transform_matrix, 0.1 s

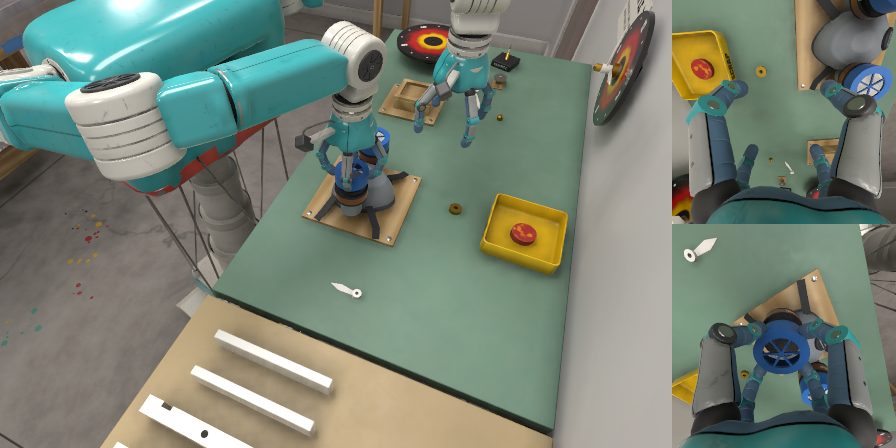R 425 32 1027, -1 -1 -100, -50 87 0, 50, tips 0 -33 122, 30 0 122, 0 31 122, -34 0 122. L 519 188 1086, 0 0 -100, -57 -82 0, 100, tips 0 57 124, 56 0 123, 0 -56 123, -56 0 123. Base. Camera 743 -371 1528, -41 47 -78, 77 64 -3
right matrix: -0.866 -0.499 -0.010 0.425 -0.499 0.866 -0.005 0.032 0.011 0.001 -1.000 1.027; gripper: 0.050; thumb: 0.000 -0.033 0.122; index: 0.030 0.000 0.122; middle: 0.000 0.031 0.122; ring: -0.034 0.000 0.122
left matrix: 0.821 -0.571 0.005 0.519 -0.571 -0.821 0.000 0.188 0.004 -0.003 -1.000 1.086; gripper: 0.100; thumb: 0.000 0.057 0.124; index: 0.056 0.000 0.123; middle: 0.000 -0.056 0.123; ring: -0.056 0.000 0.123
base: 0.000 0.000 0.000

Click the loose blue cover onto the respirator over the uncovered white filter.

right matrix: -0.866 -0.500 -0.016 0.426 -0.497 0.863 -0.096 0.035 0.062 -0.075 -0.995 1.022; gripper: 0.036; thumb: 0.000 0.004 0.101; index: -0.018 0.003 0.082; middle: 0.001 -0.018 0.083; ring: 0.016 0.003 0.084
left matrix: 0.821 -0.571 0.005 0.519 -0.571 -0.821 0.000 0.188 0.004 -0.002 -1.000 1.086; thumb: 0.000 0.056 0.123
